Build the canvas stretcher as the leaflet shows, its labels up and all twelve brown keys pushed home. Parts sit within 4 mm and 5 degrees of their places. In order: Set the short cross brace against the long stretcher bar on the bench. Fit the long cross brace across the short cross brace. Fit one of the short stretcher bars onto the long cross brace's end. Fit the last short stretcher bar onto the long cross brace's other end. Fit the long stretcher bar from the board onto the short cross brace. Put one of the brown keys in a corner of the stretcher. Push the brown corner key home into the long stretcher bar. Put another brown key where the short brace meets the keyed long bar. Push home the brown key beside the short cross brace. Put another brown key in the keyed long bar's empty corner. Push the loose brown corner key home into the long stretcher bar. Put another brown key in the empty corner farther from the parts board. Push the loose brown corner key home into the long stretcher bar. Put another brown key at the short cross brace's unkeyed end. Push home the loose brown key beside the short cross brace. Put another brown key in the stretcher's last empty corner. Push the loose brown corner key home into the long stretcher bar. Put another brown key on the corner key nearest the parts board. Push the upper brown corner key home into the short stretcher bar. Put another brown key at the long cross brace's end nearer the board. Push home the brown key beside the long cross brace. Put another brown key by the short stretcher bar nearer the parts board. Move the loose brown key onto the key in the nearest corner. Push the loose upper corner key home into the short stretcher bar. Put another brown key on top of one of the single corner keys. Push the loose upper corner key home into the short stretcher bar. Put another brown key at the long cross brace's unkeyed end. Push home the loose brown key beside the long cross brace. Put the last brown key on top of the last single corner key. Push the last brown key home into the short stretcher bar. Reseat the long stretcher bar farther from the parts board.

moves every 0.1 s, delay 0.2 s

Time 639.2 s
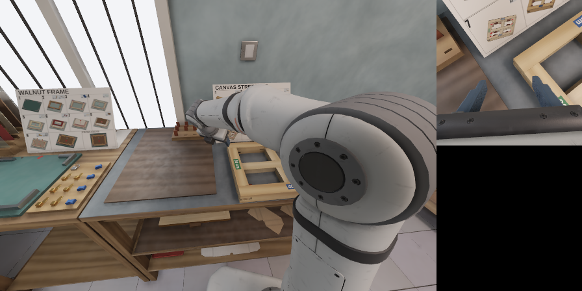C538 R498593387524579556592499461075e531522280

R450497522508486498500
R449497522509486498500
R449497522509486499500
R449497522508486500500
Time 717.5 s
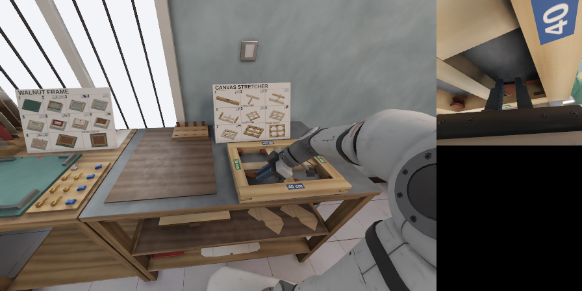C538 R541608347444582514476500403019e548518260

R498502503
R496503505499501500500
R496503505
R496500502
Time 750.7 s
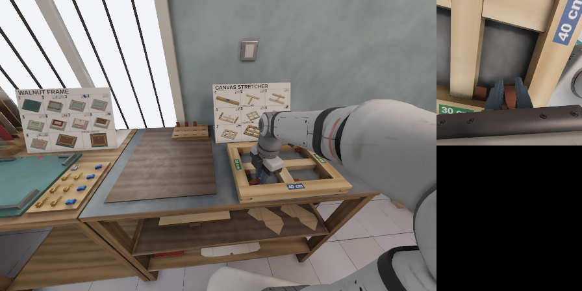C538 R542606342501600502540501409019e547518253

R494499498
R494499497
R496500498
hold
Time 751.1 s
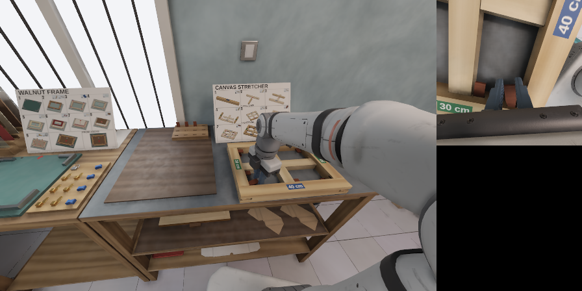C538 R539606340501600502540501409019e547518252

hold
R500500500500501500510
hold
hold
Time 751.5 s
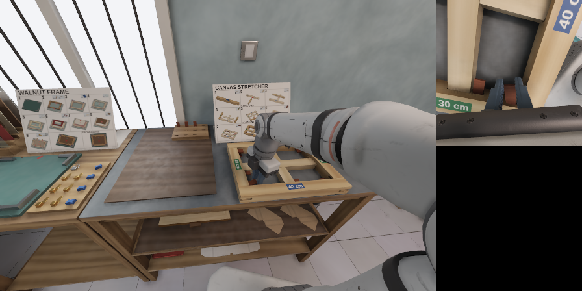C538 R539606340501600502540501408019e547518252

hold
R500498500
R500491500500500500497
R500484500
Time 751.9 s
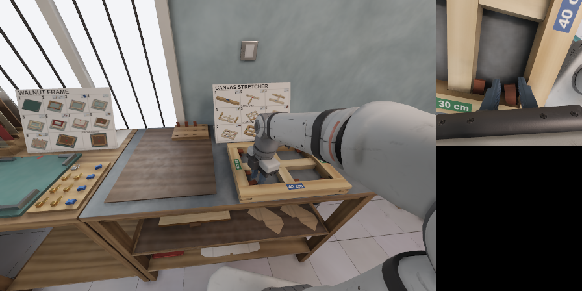C538 R539606340501600502540501408029e547518252

R500482500
R500484500500500500496
R500490500
R500497500500500500497
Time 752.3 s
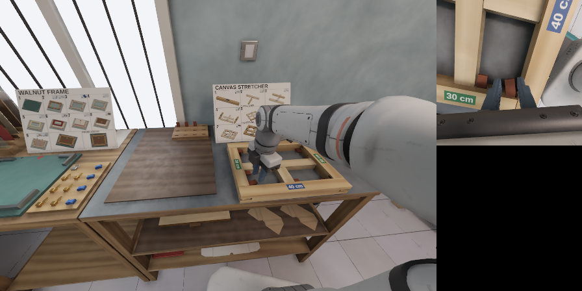C538 R539599340501600502540501408024e547518250

hold
hold
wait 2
R498499500500495500540
R496498501500491500540
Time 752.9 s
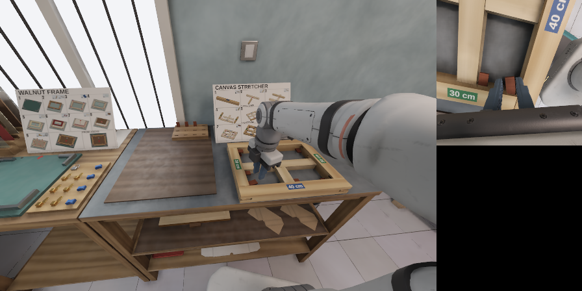C538 R539598340501600502540501408021e547518250

R493498502500486500540
R491499503499481501540
R489500504499477501540
R488500504500473500540
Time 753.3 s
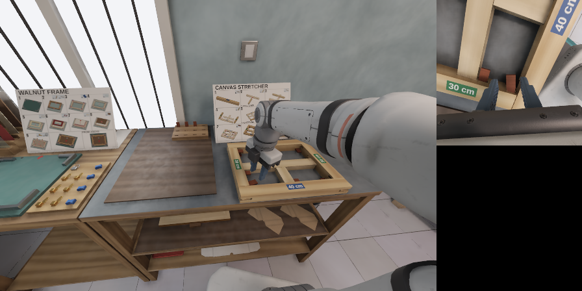C538 R537598341501600502554501416045e547518251

R486500504500469500539
R485500505499467500500
R485500505499466500500
R486500505500467501500
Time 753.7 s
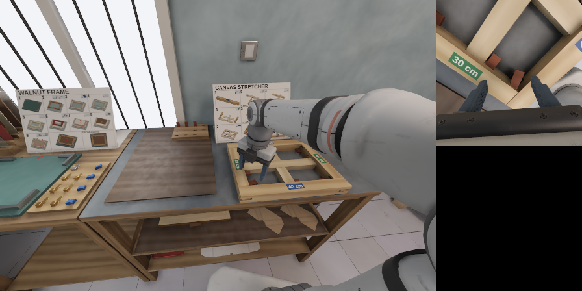C538 R531598343500600501584500446081e547518254

R487500504500470501500
R488500504499474500500
R490504503499479500500
R493510502500485500500
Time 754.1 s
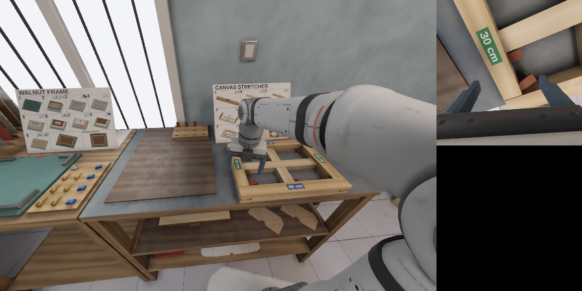C538 R524598345500600500600500496098e546518257

R497517501500492500500
R499519500
R500513500
hold
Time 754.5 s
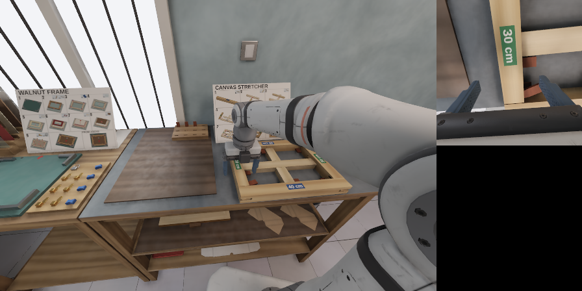C538 R522603345500600500599500510098e545518260

hold
R500500500
R500501500
R500504498501500500500
R501507497
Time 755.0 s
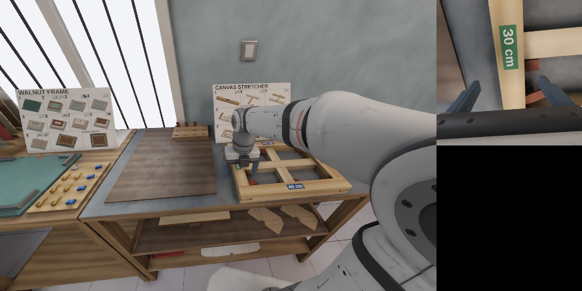C538 R522606345500600500600500510098e545518261

R501506495
R501504494
R502501493
R503500493
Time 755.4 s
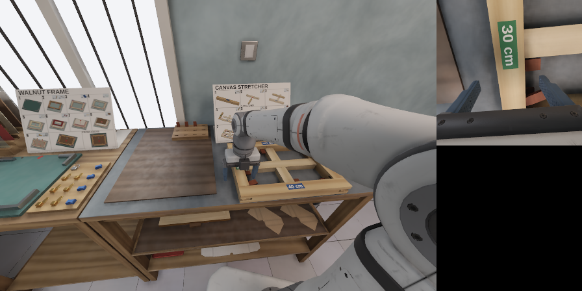C538 R523608344500600500600500510098e546518259

R503500494
R502500494
R502500496
R503499499
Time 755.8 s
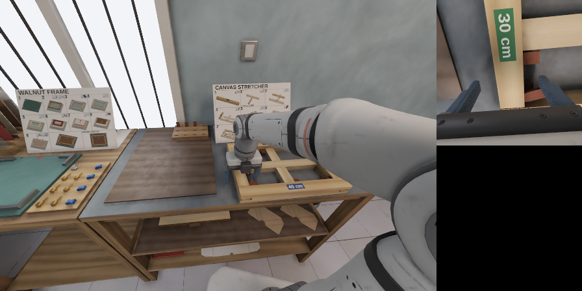C538 R524608341500600501599500510098e547518256

R507499501
R511500501
R509500497
R504500494
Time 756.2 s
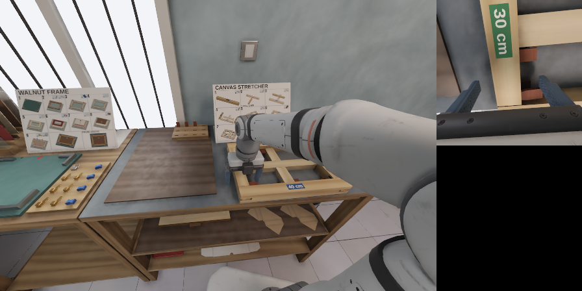C538 R526608340500600500600500510098e547518255

R502500491
R501500491
R500500494
hold
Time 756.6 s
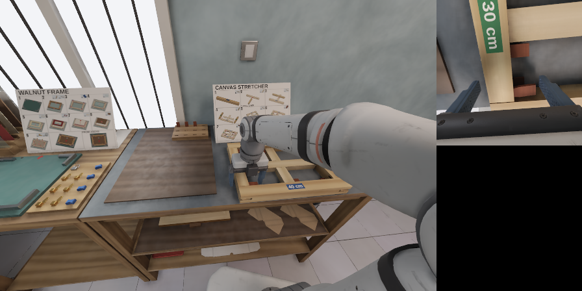C538 R528608337500600501599500510098e547518252

R500500500
hold
R500499500500500500467
hold
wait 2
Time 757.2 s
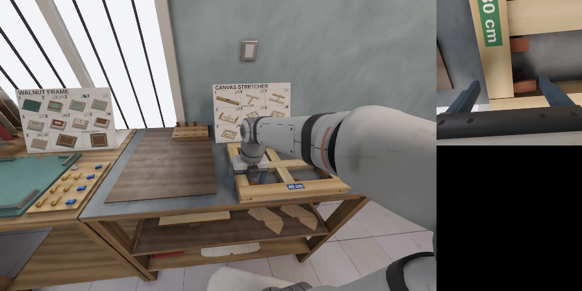C538 R528608337500600501599500510097e548518251

hold
hold
hold
hold
